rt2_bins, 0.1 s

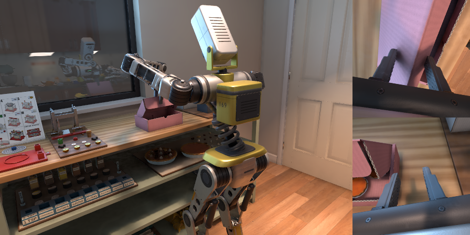R 490 -89 145, 82 9 -56, 19 -97 12, 40. L 516 104 168, 23 2 -97, -97 -9 -23, 49. Base. Camera -798 723 453, 84 -47 -27, -50 -86 -4

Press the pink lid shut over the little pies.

0 141 113 131 115 144 138 162 123 128 121 129 112 128 142 128 128 128
